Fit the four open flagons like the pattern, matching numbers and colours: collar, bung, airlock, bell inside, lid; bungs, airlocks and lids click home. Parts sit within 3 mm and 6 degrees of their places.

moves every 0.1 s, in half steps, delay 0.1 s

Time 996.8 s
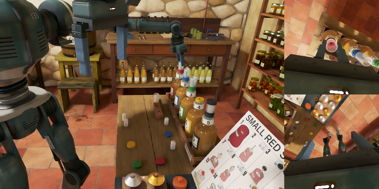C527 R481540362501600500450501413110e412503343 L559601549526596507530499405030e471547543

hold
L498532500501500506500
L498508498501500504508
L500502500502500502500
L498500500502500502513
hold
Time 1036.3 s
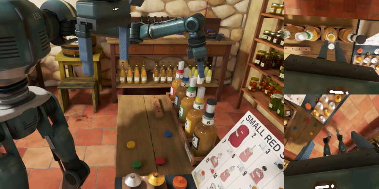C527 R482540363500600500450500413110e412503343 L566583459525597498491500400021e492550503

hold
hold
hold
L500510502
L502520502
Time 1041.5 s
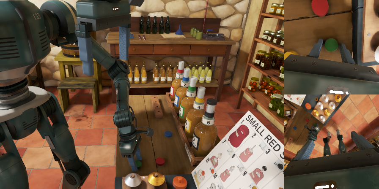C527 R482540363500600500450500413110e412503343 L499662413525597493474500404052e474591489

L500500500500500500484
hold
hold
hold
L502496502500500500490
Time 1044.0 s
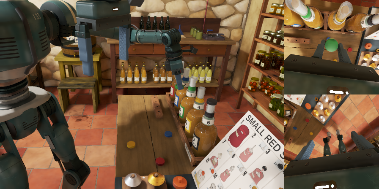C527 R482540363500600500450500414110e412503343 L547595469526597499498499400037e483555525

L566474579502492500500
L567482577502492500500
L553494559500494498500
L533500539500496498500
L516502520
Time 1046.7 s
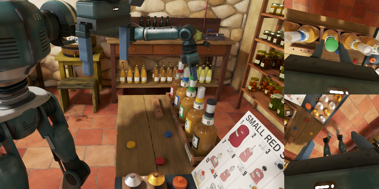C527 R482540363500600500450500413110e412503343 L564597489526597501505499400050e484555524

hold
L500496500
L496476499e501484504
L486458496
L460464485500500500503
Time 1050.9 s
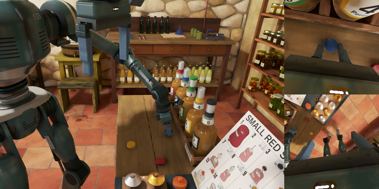C527 R482540363500600500450500413110e412503343 L538656466526597501503500400037e476576520

L517404539500496500500
L515406540500496500500
L515406542500496500500
L516406544500494500500
L516408548
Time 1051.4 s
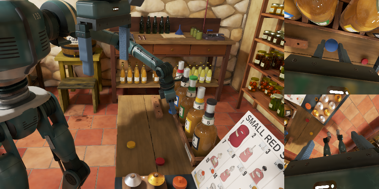C527 R482540363500600500450500413110e412503343 L542630477527596502507500400037e476563532

L516410550500496502500
L515412554500494502500
L515414558
L516418565502496500500
L517422571502494500500
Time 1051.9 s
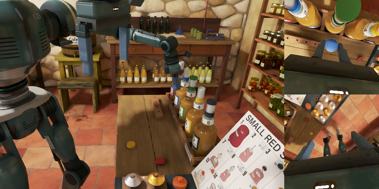C527 R482540363500600500450500413110e412503343 L546605492526597503511500401037e473552540

L521432575500494500500
L528442580500496500500
L542462582500496500500
L555482576502496500500
L554496549502496498500
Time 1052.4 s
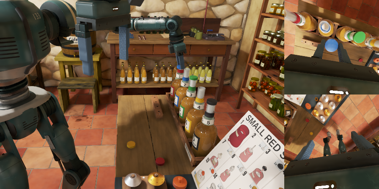C527 R482540363501600500450500413110e412503343 L554590514525597503516499401037e473548541

L544504522
L523504507
L508502501
Le502494500
hold
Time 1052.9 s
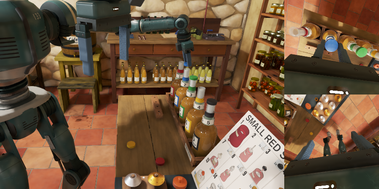C527 R482540363500600500450500413110e412503343 L562590519526597505517500401037e476549537

hold
L500510502
L500518502
L500520502
L500520500
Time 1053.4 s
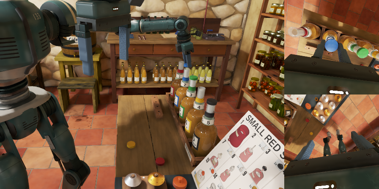C527 R482540363500600500450500413110e412503343 L562593519526596505517500401037e476549537

L500518500
L500518500
L498522500500500502500
L500528502
L500530502499500504500
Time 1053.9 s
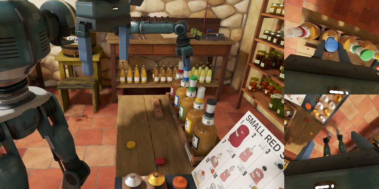C527 R482539363501600500450500413110e412503343 L562597519526596504517500402037e475550537

L500536502
L500536502
hold
hold
L500520502501500504500
L500506500502500502508
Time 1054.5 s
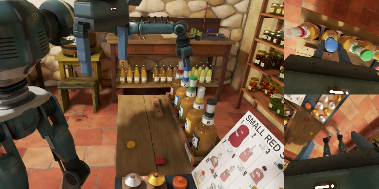C527 R481540363501600500450500413110e412503343 L562597519526596504518499402037e475550537

L500502500
L500500500500500500513
hold
L500498500
hold
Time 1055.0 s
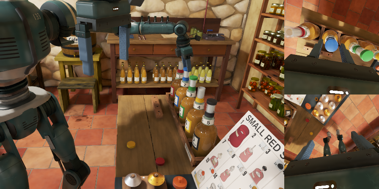C527 R482540363500600500450500413110e412503343 L562597519526597504518500402050e475550538

L498496500
L490478499
L479462493500502500500
L450466477500506500503
L425484458500510500500
L417504443500512502500
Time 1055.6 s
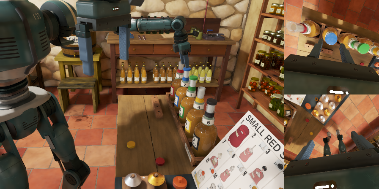C527 R482540363500600500450500413110e412503343 L554591516526596504514500401053e469545545

L418522433500512502500
L424536430500510502500
L431542429498510502500
L435546429498512502500
L437550429500512502500
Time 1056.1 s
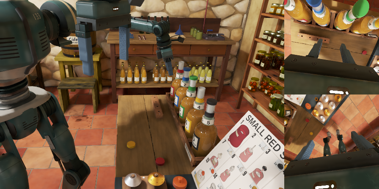C527 R482540363500600500450500413110e412503343 L533598497526596501504500400053e464543549

L441554428500510500500
L445556428498512500500
L444558430498512502500
L444558430500510502500e521536475
L446560431500510500500
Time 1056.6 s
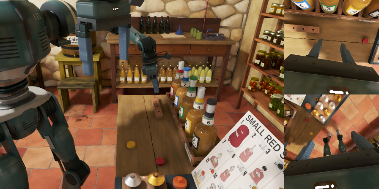C527 R482540363500600500450500413110e412503343 L517613478526597498494500400053e469551544

L450560431498512500500
L450564433500512500500
L452566433500512500500
L452568433500510500500
L454570436500510500500
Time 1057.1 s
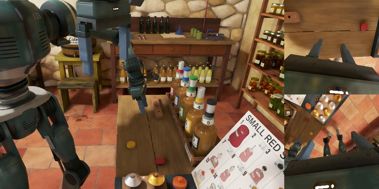C527 R482540363500600500450500413110e412503343 L503631459526597496483500401053e473567532

L455572440498512502500
L459572444498512500500
L469562458500508500500e499540460
L479546473500504500500
L490524487
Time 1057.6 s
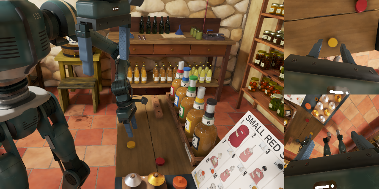C527 R482540363500600500450500413110e412503343 L493649444525597494474500403053e473580521

hold
hold
hold
hold
L502520502
L502542502
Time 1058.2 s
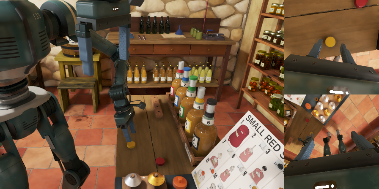C527 R482540363500600500450500413110e412503343 L492652443525597493474500403053e473581520

L500548502
L500542502
L498528500
L500514498
L500506500
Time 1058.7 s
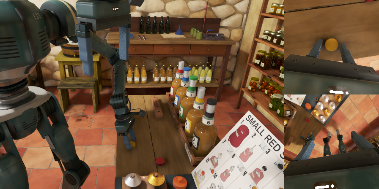C527 R482540363500600500450500413110e412503343 L492662444525597493474500403053e471585519

hold
hold
L500500500500500500482
hold
hold
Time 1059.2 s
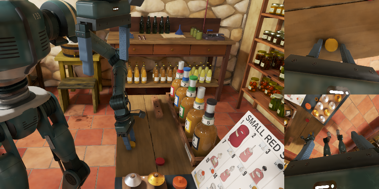C527 R482540363500600500450500413110e412503343 L492663444525597493474500403044e471585518

hold
L500496500500500500490
L504480501
L512462504
L529442506500498500500
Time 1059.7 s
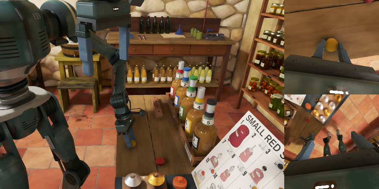C527 R482540363500600500450500413110e412503343 L493658444525597493474500403037e471583520

L547424508500496500500
L557418511500494500500e525456513
L559420512500494500500
L561420512500496500500
L563422514502496500500
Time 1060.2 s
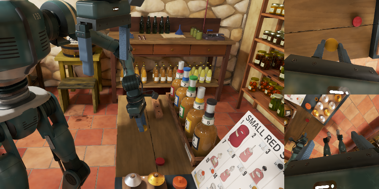C527 R482540363500600500450500413110e412503343 L508637447525597494478500402037e477573523

L565424514502494500500
L567424513500494500500
L567426515500494500500
L567426515500494500500
L569428515500494498500
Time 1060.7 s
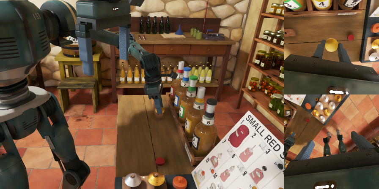C527 R482540363500600500450500413110e412503343 L526615451525597495483500401037e481564522

L571430513500496498500
L573432513500496500500
L575432516500494500500e521470475
L577436516500494498500e524466469
L581442516502494498500e523472461
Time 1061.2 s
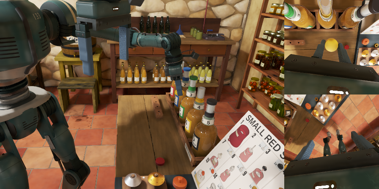C527 R482540363500600500450500413110e412503343 L546596455525597496488499401037e487557516

L584454519502494500500
L586464519
L569486515500498498500
L545506510
L522510505
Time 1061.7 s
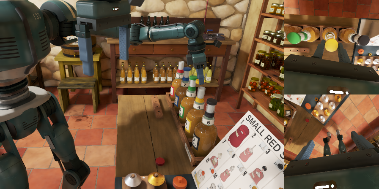C527 R482540363500600500450500413110e412503343 L566589459525597498491500400037e492552504

hold
L500500500
L500500500500498500500
hold
hold
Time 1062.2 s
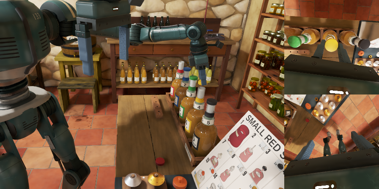C527 R482540363500600500450500413110e412503343 L566590460526597498492500400037e492552504

L500512500
L500522502
L500524502
L500520500
L500516500
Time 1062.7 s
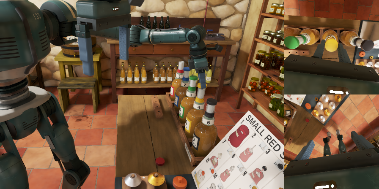C527 R482540363500600500450500413110e412503343 L566595460526597498492500400037e491554504

L500516500
L500522502
L500534502500500502500
L502532502
L500538502501500504500
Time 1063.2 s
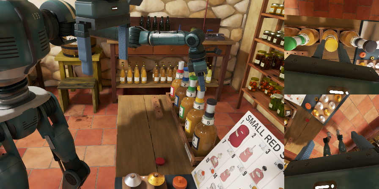C527 R481539363501600500450500413110e412503343 L566597460526596497492499400037e491555504

hold
hold
L502520502501500504500
L500506500502500502508
L500500500
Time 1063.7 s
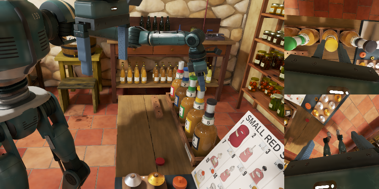C527 R482540363500600500450500414110e412503343 L566597460526597498492500400038e491555504

L500500500500500500513
hold
L500498500
hold
L498496500
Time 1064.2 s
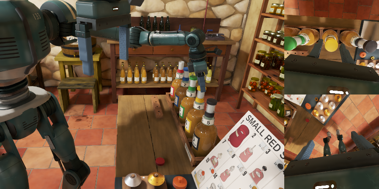C527 R482540363500600500450500413110e412503343 L566597460526597498492500400051e491555504

L490478499
L474462495
L444468481500500500503e494492531
L420490465
L415522453
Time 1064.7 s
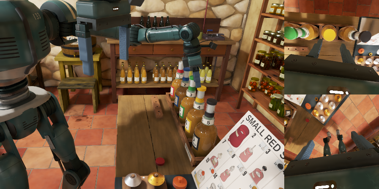C527 R482540363500600500450500413110e412503343 L555591456526596498492500400054e490554510

L424550446500498502500
L437568443
L447576445
L453582445
L457586446498498500500
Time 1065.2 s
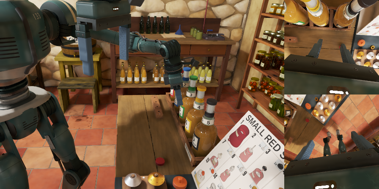C527 R482540363500600500450500413110e412503343 L538609441526597499493500400054e488564507

L463588447
L466590449
L468590450e491536459
L468592452e490534456
L470592454
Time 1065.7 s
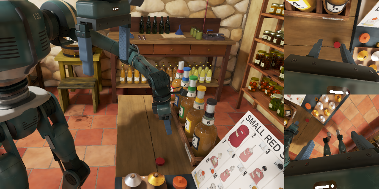C527 R482540363500600500450500413110e412503343 L529634426526597498494500400054e485575496

L471590456500498500500
L476574465
L485550478
L493524491
L496508498
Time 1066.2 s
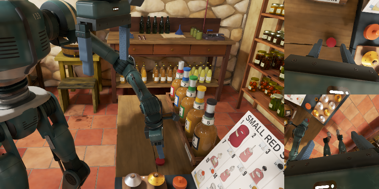C527 R482540363500600500450500413110e412503343 L523651418526597499495500400054e481583487

hold
hold
L500520500
L498542500
L498548500
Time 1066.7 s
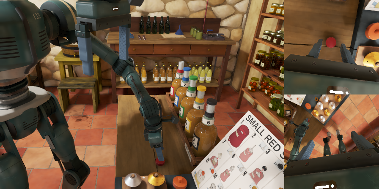C527 R482540363500600500450500413110e412503343 L523656418526597499495500400054e479584486

L500542498
L498530500
L498516500
hold
hold
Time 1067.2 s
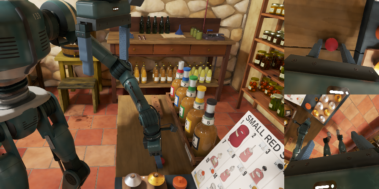C527 R482540363500600500450500413110e412503343 L523663418526597499495500400054e477587484

L500500500500502500482
hold
L502500500500500500500
hold
L500496500500500500490
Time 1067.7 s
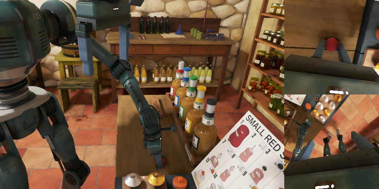C527 R482540363500600500450500413110e412503343 L523663418526597499495500400038e477587484

L499480504
L502460512500498500500e515482524
L508438533500496500500
L509426554500494500500
L509424568500492500500
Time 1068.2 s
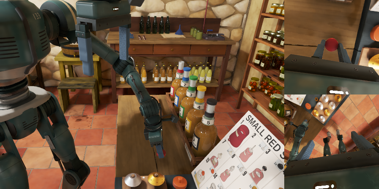C527 R482540363500600500450500413110e412503343 L524650425526597499497500400037e481582494

L510428576500492500500
L512434582500494502500
L511440586502494502500
L511444586502492500500
L511446588500492500500e490454575
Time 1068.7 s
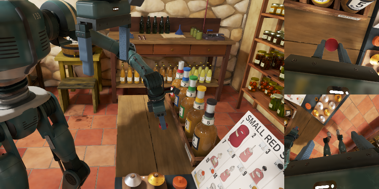C527 R482540363500600500450500413110e412503343 L527632448526597501504500400037e481572515

L511448590500494500500e486450575
L513448590500494500500e481450570
L514452593500492502500
L514454595500492502500
L514454595502494500500
